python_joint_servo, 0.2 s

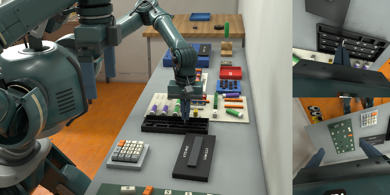R joints 160 52 -117 101 -44 112 -131, 318 -264 327, 0 0 -100, 0 100 0, 110. L joints 124 35 -127 107 -68 72 -30, 437 174 44, -1 6 -100, -100 -1 1, 2. Torso joints 263. Base. Camera 564 -907 577, -21 89 -39, 98 22 -4
right.servo_j([2.793, 0.901, -2.041, 1.771, -0.759, 1.956, -2.288])
right.gripper.move(0.110)
left.servo_j([2.159, 0.611, -2.213, 1.864, -1.193, 1.248, -0.529])
left.gripper.move(0.002)
torso.move(0.263)
base.move(0.000, 0.000, 0.000)

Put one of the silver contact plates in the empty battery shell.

left.servo_j([2.131, 0.626, -2.198, 1.827, -1.152, 1.258, -0.582])
left.gripper.move(0.000)
